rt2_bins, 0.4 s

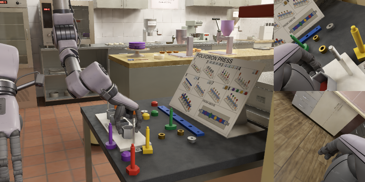R 620 59 124, 0 0 -100, 100 0 0, 96, tips 15 -12 123, 26 105 124, 5 106 125, -16 106 122, -40 102 103. L 349 397 39, 1 0 -100, 2 -100 0, 40, tips 15 -19 124, 23 -73 126, 5 -73 125, -12 -43 56, -28 -40 51. Base. Camera 1143 117 397, -90 35 -25, 37 93 0

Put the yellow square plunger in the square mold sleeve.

0 128 128 128 128 128 128 0 128 128 128 128 128 128 128 128 128 128 128 128 128 128 128 129 128 151 128 128 128 116 128 132 128 129 123 128 128 124 128 128 130 135 129 130 134 128 128 128
